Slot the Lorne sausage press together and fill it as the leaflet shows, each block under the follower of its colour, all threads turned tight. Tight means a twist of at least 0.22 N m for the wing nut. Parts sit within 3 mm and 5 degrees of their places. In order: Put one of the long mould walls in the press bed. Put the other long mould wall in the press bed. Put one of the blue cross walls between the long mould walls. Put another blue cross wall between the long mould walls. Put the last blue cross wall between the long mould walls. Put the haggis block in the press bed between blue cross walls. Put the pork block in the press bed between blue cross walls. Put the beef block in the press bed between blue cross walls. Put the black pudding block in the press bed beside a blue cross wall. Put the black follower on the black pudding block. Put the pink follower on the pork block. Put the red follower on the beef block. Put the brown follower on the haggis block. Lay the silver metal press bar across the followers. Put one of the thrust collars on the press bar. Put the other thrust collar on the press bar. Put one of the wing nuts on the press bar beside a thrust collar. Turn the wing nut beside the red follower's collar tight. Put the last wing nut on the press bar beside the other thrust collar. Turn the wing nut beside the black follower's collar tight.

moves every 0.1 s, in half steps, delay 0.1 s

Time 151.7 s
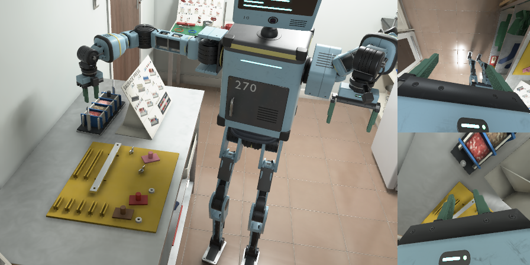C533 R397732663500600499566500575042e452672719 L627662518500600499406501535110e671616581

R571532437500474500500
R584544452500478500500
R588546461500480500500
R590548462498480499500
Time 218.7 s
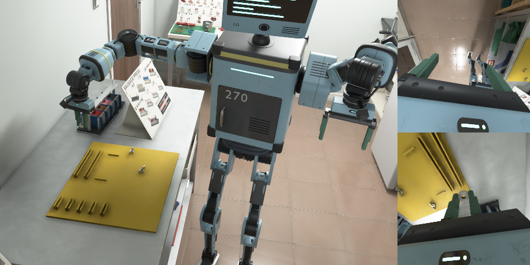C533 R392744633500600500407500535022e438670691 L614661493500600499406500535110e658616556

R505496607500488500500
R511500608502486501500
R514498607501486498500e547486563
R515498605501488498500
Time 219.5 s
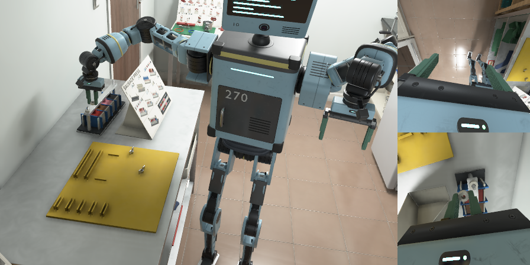C533 R395743680500600500401500516022e457662718 L614661493500600499406500535110e658616556

R514500607500488500500e547500536
R515500605500488500500e542500532
R515498605501488498500e539502528
R514498607501488498500e535506524
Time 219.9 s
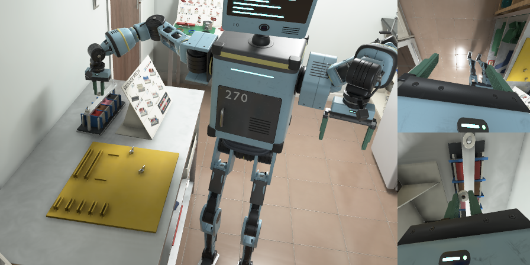C533 R398743704500600499400500507022e467663727 L614661493500600499406500535110e658616556

R514500607500486500500e532508520
R514500607500486500500e528510516
R515500605500488500500e521514512
R515500605501488498500e516516508
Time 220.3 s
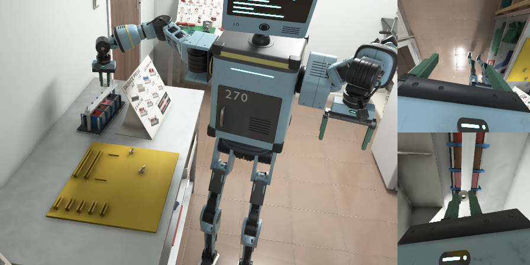C533 R401743728500600499400500497022e474665731 L614662493500600499406500535110e658616556

R515498605503488499500e509518504
R515500601502488501500
R511500581500490500500
R507500557500492500500
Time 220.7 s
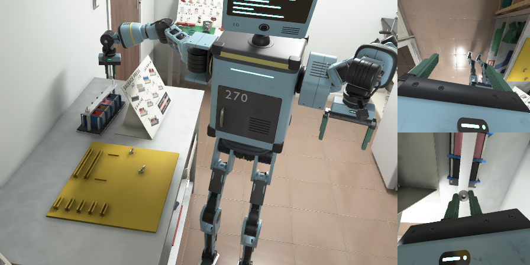C533 R404743751500600500401500488022e477669732 L614662493500600499406500535110e658616556

R504500529
hold
hold
hold
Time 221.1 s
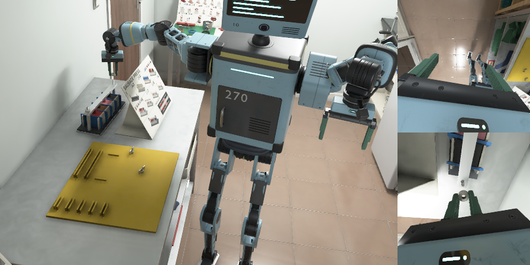C533 R405743759500600500401500484022e475671732 L614661493500600499406500535110e658616556

hold
R501506494498500508500
R503512486497500516500
R504514482496500518500
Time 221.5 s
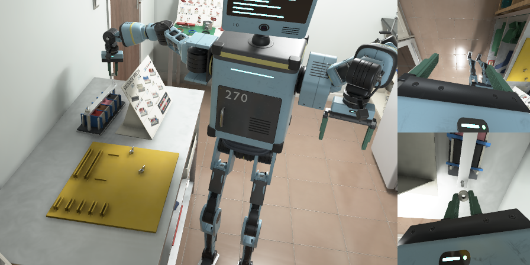C533 R405744758498600499401498484022e477670733 L614661493500600499406500535110e658616556

R503512479497500516500
R502512487497500510500
R500512496
R496510500501500498500
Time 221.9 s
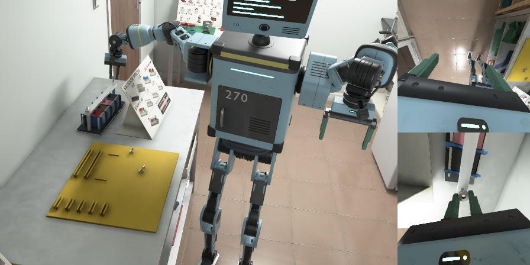C533 R406747754486599497402486484022e485671736 L614661493500600499406500535110e658616556

R491506500500500496500
R496504500501500489500
R500504500503500484500
R501506498503500484500
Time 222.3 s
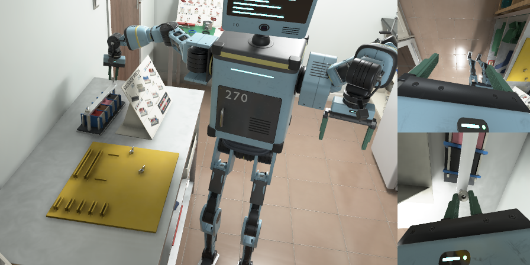C533 R405748754490599497402490484022e481672735 L614661493500600499406500535110e658616556

R501508498502500487500
R501508498501500494500
hold
hold
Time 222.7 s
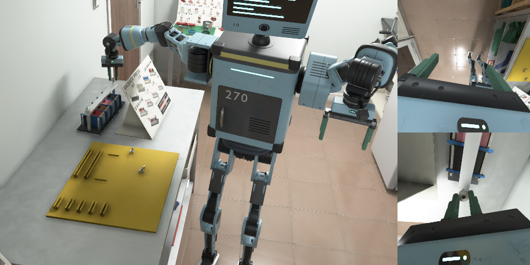C533 R405749755500600500401500484022e476672732 L614661493500600499406500535110e658616556

hold
R499510497
R499522497
R499524497
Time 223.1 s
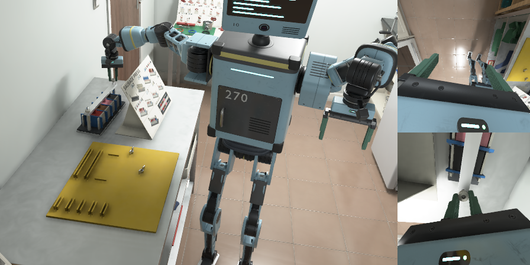C533 R405750755500600500401500484022e476673732 L614661493500600499406500535110e658616556

R499522497498500499510
hold
hold
hold
